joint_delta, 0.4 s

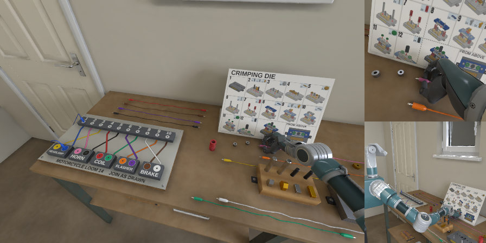R joints 38 50 -46 83 59 -37 34, 651 -236 848, 15 41 -90, 99 -9 12, 0, tips 19 35 106, 22 54 109, 7 44 68, -10 40 60, -21 39 54. Torso joints 707. Base. Camera 133 15 1433, 70 18 -69, 24 -97 0

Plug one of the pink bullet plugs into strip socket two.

R523520494530503476525500t500505497i499494496m500501496r500501497l500501498 B500500500
